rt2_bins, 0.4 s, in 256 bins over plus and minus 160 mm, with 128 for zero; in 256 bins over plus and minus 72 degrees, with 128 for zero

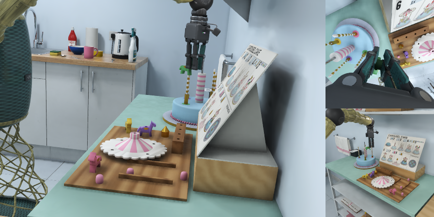R 909 -161 1099, 0 0 -100, -65 -76 1, 15. Base. Camera 852 -1409 1244, -4 97 -25, 100 6 8

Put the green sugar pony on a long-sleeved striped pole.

0 134 176 140 128 127 116 255 128 128 128
